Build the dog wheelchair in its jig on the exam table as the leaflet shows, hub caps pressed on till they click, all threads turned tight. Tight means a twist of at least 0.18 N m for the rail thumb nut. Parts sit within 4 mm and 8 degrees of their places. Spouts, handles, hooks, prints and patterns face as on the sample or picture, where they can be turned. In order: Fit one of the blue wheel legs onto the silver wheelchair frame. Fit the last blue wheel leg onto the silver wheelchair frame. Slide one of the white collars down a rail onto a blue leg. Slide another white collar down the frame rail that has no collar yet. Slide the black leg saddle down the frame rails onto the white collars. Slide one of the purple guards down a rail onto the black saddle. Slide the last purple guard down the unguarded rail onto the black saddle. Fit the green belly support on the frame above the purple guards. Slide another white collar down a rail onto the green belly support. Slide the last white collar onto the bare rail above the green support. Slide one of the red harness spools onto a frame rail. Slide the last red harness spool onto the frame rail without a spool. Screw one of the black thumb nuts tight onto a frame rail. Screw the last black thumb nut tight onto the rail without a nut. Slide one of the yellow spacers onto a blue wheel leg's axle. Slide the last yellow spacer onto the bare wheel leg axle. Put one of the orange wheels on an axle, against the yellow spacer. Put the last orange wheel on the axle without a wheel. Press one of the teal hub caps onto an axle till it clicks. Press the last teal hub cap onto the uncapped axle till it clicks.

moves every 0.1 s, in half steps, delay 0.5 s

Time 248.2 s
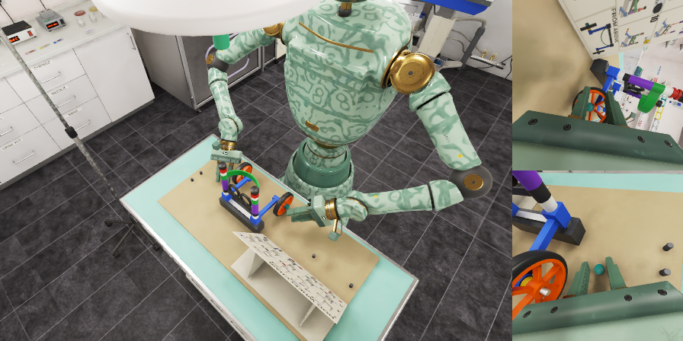C552 R465736423484571431403500523030e459670526 L526720376414549513452413511028e636657365

hold
hold
hold
hold
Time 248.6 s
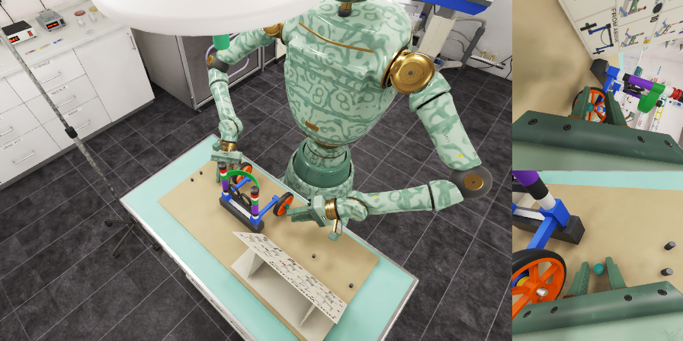C552 R465736423483571431403499523029e460670526 L526720376414549513452413511028e636657365

R502478501
R502460501499500497500
R501460503497504490500
R505474504494506483500
R507486505492510476500
R508494507491512473500
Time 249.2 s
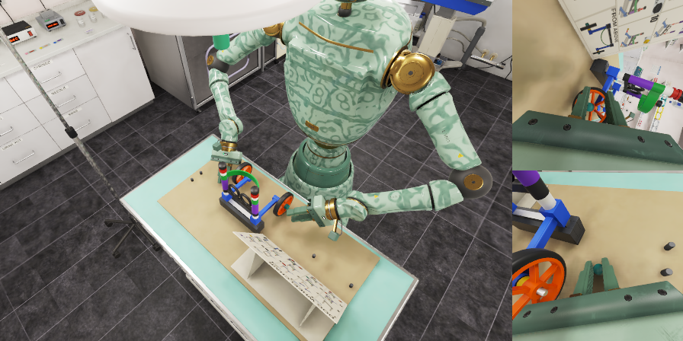C552 R465736423483571431403499523017e460670526 L526720376414549513452413511028e636657365

R510498508488514468500
R511498506488514468500
R508498507488514468500
R508498507488514468500
